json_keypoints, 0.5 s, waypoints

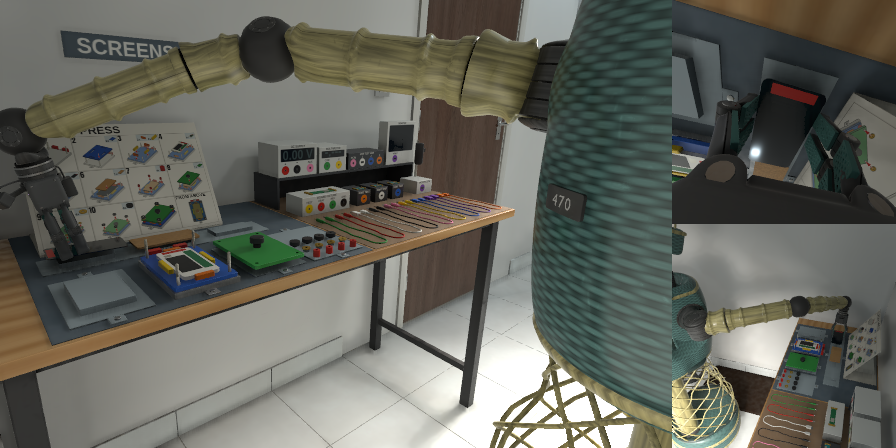R 937 -470 42, -18 -12 -97, 54 -84 1, 71. Base. Camera 487 412 349, -10 -95 -29, -99 10 3
{"arm": {"points": [958.9, -454.7, 158.9, 912.1, -431.2, 41.6, 961.5, -508.1, 42.1]}, "base": [0.0, 0.0, 0.000]}

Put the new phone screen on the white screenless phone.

{"arm": {"points": [876.2, -457.1, 206.3, 855.3, -414.9, 87.6, 857.9, -502.3, 88.2]}}
